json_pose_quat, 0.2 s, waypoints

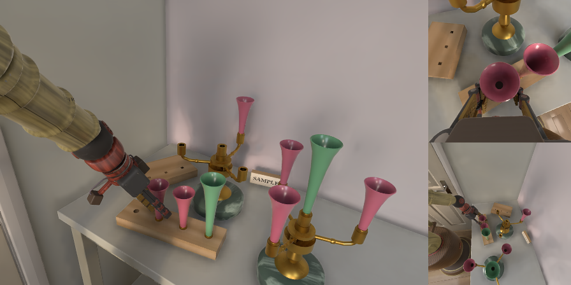R 482 106 71, 48 -18 -86, -29 -96 4, 44. Base. Camera 40 -288 579, 77 43 -47, 51 -86 7
{"arm": {"position": [0.482, 0.106, 0.071], "rotation": [0.060, 0.955, -0.134, 0.260], "gripper": 0.044}, "base": [0.000, 0.000, 0.000]}

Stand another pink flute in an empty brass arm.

{"arm": {"gripper": 0.021}}
